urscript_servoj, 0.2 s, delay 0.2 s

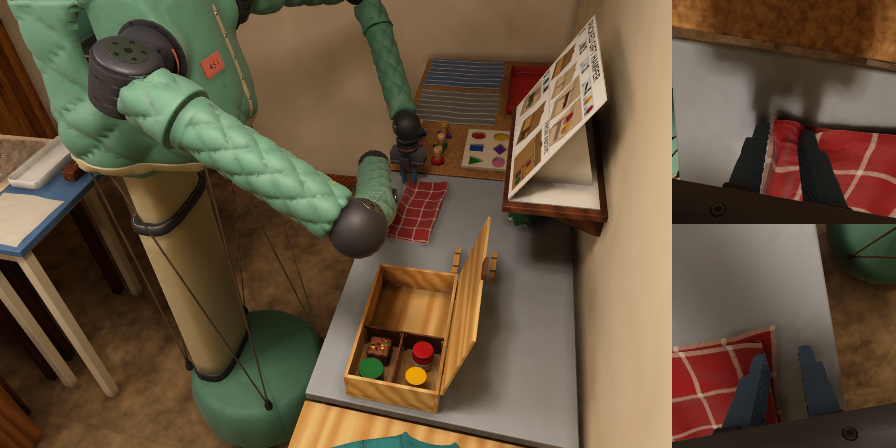R joints 64 12 -114 105 54 -72 16, 477 143 40, 3 -1 -100, -100 3 -3, 26. L joints 61 66 -110 112 -127 52 -33, 522 400 18, 4 -1 -100, 100 -8 4, 26. Torso joints 933. Base. Camera 800 -1072 1129, -27 71 -65, 96 28 -10
servoj([1.1165, 0.2054, -1.9874, 1.8239, 0.9389, -1.2523, 0.2837]) # right
rq_move(195) # right
servoj([1.0574, 1.1444, -1.9251, 1.9507, -2.2189, 0.9067, -0.5739]) # left
rq_move(195) # left
set_torso([0.933])
set_base([0.000, 0.000, 0.0000])

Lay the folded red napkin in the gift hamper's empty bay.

servoj([1.2004, 0.2159, -2.0106, 1.8121, 1.0172, -1.1519, -0.0968]) # right
rq_move(176) # right
servoj([1.0865, 1.1899, -1.9485, 2.0325, -2.2407, 0.9316, -0.5598]) # left
set_base([0.000, 0.000, -0.0001])
